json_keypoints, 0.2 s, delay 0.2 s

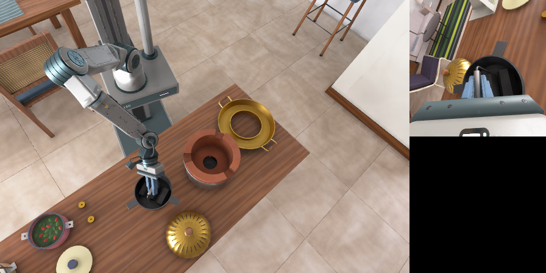R 642 -100 140, 69 -24 -68, -67 -55 -49, 15. Base. Camera 924 -79 1143, -37 25 -89, 43 90 7
{"arm": {"points": [558.4, -70.9, 221.8, 653.3, -90.1, 148.8, 629.9, -109.2, 131.7]}, "base": [0.0, 0.0, 0.000]}

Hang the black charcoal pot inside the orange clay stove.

{"arm": {"points": [559.5, -25.3, 321.8, 646.3, -61.3, 246.5, 631.5, -70.5, 236.5]}, "base": [0.1, 0.0, 0.000]}
